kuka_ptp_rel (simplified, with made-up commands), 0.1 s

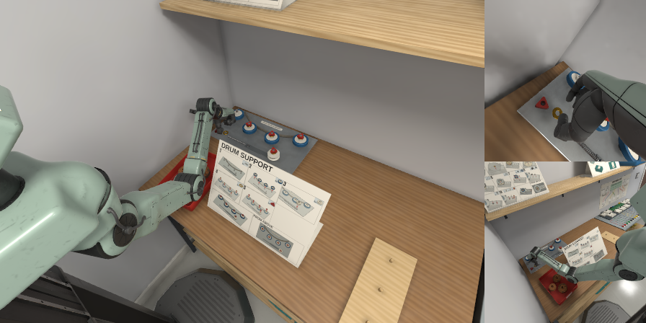R joints -27 40 79 -8 -83 12, 739 319 40, 0 -1 -100, 97 23 0, 19, tips 22 30 128, 23 83 130, 8 53 89, -13 48 80. Torso joints 551. Base. Camera 123 -403 855, 45 47 -76, 62 -77 -10

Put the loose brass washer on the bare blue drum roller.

PTP_REL {A1 -0.07, A2 -0.17, A3 -0.56, A4 -0.06, A5 0.71, A6 0.17}
GRIP(20.5)
